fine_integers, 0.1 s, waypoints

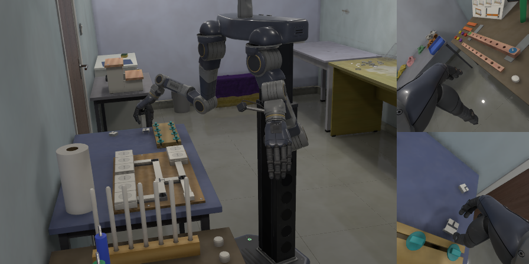R 297 -619 64, 0 0 -100, 93 -37 0, 44, tips 15 17 124, 23 76 126, 6 77 126, -10 40 66, -21 39 60. L 268 537 216, 0 0 -100, -50 -87 0, 96, tips 15 12 123, 21 -106 124, 4 -106 125, -13 -107 122, -28 -104 102. Base. Camera 976 1588 772, -39 -86 -33, -90 43 -6
29661,-61877,6369,25993,17644,38,4429,1509,1723,12439,2345,7621,12580,599,7683,12580,-982,4032,6609,-2146,3919,5956,26765,53740,21585,-30325,8045,9,9600,1507,1205,12307,2107,-10568,12423,400,-10621,12529,-1251,-10688,12155,-2811,-10438,10221,0,0,0

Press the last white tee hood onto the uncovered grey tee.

29662,-61880,3871,25875,17757,-53,4417,1523,1812,12440,2347,7603,12578,603,7701,12596,-991,3921,6515,-2153,3888,5830,26789,53807,21555,-30305,8189,-53,9600,1507,1205,12307,2107,-10568,12423,400,-10621,12530,-1251,-10688,12155,-2812,-10438,10221,-62,45,-12
